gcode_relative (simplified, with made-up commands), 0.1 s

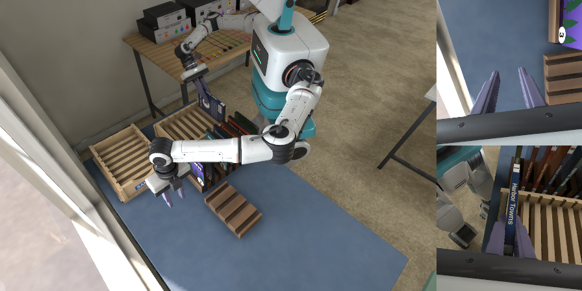R 342 -78 907, -36 60 -71, 86 52 0, 14. L 538 440 928, 0 0 -100, -85 -52 0, 38. Base. Camera 460 867 1693, -11 -63 -77, -98 18 -1

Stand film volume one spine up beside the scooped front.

T1 G91 G1 X-0.3 Y-0.1 Z-0.7 A0.3 B0.2 C0.0 S10.1
